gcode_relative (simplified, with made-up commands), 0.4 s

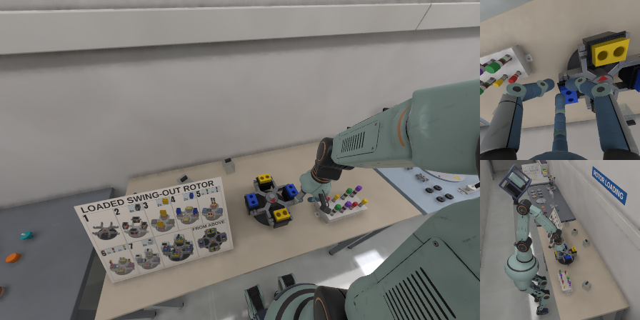R 282 -126 159, 10 -4 -99, 72 70 4, 21, tips 0 -19 145, 16 9 145, -15 9 145. Base. Camera 51 189 683, 66 -19 -73, -27 -96 0

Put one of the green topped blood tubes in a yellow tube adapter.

G91 G1 X-33.7 Y-84.5 Z-3.3 A2.1 B3.4 C-6.8 S27.7
M100 (thumb) 0.0 -3.2 1.5
M100 (index) 2.4 1.8 1.8
M100 (middle) -3.1 1.9 2.3
